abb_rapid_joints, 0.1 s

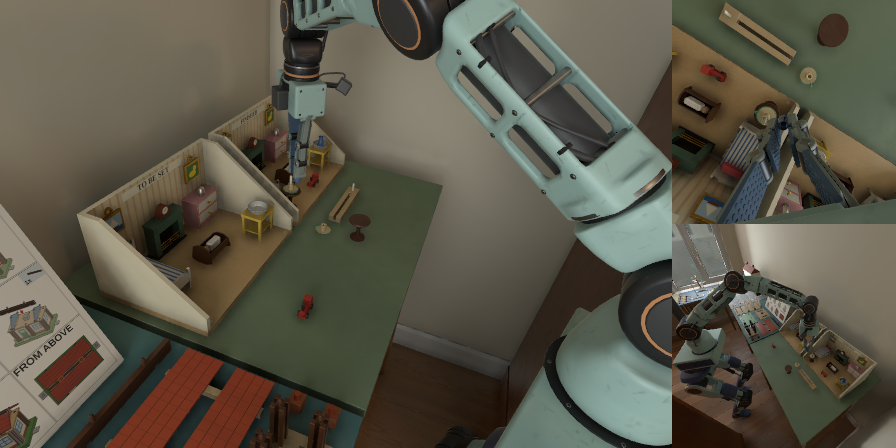R joints -7 55 -37 64 31 70 -96, 651 -126 134, 1 -2 -100, -93 36 -1, 11. Torso joints 320. Base. Camera 103 436 557, 50 -65 -58, -74 -66 10
MoveAbsJ [-7.5,54.5,-37.1,64.0,30.6,70.1,-96.0], vmax, fine, tool0;
g_MoveTo 11.4;
Set_torso [319.9];
Set_base [0.0,0.0,0.0];

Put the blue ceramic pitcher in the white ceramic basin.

MoveAbsJ [-9.0,52.2,-34.4,65.7,27.1,68.4,-110.2], vmax, fine, tool0;
g_MoveTo 9.5;
Set_base [-0.1,0.1,0.0];
